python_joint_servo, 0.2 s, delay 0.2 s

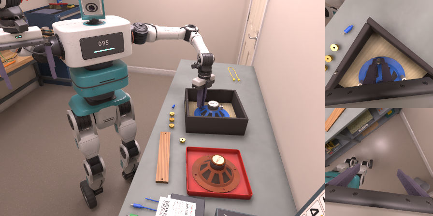R joints -1 120 36 116 -47 103 -139, 297 -325 361, 0 0 -100, 0 -100 0, 128. L joints 66 79 -76 108 -97 82 35, 391 417 45, 0 0 -100, -11 99 0, 15. Torso joints 401. Base. Camera 1121 -373 717, -67 49 -55, 58 82 2
right.servo_j([-0.026, 2.086, 0.632, 2.024, -0.828, 1.800, -2.419])
right.gripper.move(0.128)
left.servo_j([1.146, 1.386, -1.326, 1.887, -1.696, 1.429, 0.614])
left.gripper.move(0.015)
torso.move(0.401)
base.move(0.000, 0.000, 0.000)

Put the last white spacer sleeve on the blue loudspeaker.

left.servo_j([1.138, 1.384, -1.330, 1.883, -1.702, 1.416, 0.614])
left.gripper.move(0.026)
